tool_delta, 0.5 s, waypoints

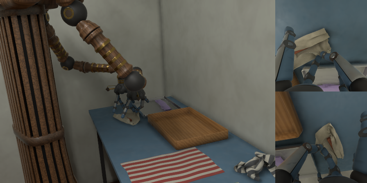R -64 643 1865, -9 98 15, -79 -16 58, 0, tips 0 -4 175, 146 0 157, -1 14 178, -146 0 158. L -152 644 1995, 0 100 0, -82 0 57, 0, tips 0 9 180, 123 0 175, 0 -10 181, -116 0 177. Base. Camera 725, -2 26 97, 100 8 0

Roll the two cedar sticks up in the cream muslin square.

R505503493t500507495i500500500m501491496r500500500 L505504496500500501501t500487493i506500496m500519489r500500500 B500500500
